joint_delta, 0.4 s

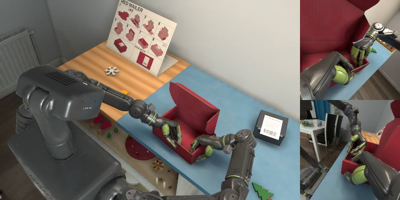R joints 58 31 -59 58 115 -92 -60, 464 -147 890, -47 19 -87, 5 98 18, 4, tips 21 37 122, 26 56 127, 4 56 123, -13 54 121, -27 56 109. L joints 68 35 -96 97 85 -13 57, 451 -62 910, -34 -78 -52, -94 34 9, 0, tips 19 -35 123, 22 -48 125, 4 -47 124, -12 -45 121, -27 -49 109. Torso joints 438. Base. Camera -141 -454 1893, 51 47 -72, 68 -74 0

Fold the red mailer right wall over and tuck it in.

R506468480436494469510517t496491501i501510499m500506501r500509501l500509500 L489499498497520508479501t500473488i497515493m501507496r501503499l500500500 B500500500
